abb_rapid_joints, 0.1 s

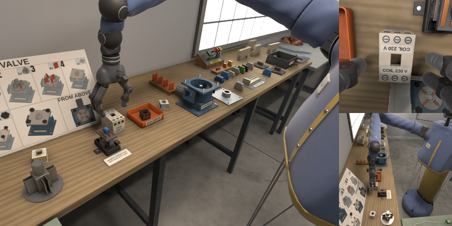R joints 108 23 -115 99 -69 13 100, 785 -65 954, 0 0 -100, 43 90 1, 80, tips 0 -52 177, 15 50 178, -15 50 178. Torso joints 693. Base. Camera 364 575 1424, 24 -81 -54, -93 -34 10
MoveAbsJ [108.1,22.9,-115.4,98.5,-69.4,13.3,99.6], vmax, fine, tool0;
g_MoveTo 79.9;
Set_thumb [0.0,-51.9,176.6];
Set_index [15.2,50.5,178.2];
Set_middle [-15.2,50.5,178.2];
Set_torso [693.4];
Set_base [0.0,0.0,0.0];

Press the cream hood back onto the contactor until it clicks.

MoveAbsJ [107.9,22.9,-115.5,98.4,-69.3,13.1,99.6], vmax, fine, tool0;
g_MoveTo 78.8;
Set_thumb [0.0,-49.6,176.6];
Set_index [15.2,48.2,178.3];
Set_middle [-15.2,48.1,178.2];
Set_base [-0.1,-0.1,0.0];
